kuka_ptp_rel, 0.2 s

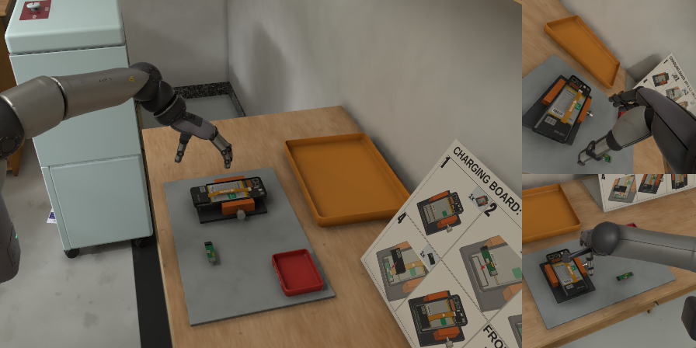R joints 159 3 40 89 -52 -59 71, 514 16 977, 0 0 -100, 96 -27 0, 81, tips 13 -10 103, 18 89 104, 3 90 105, -11 90 102. Torso joints 568. Base. Camera 383 -870 1574, 22 78 -58, 96 -27 1

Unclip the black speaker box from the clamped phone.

PTP_REL {A1 1.26, A2 -2.71, A3 -0.84, A4 2.20, A5 1.73, A6 -1.13, A7 6.57}
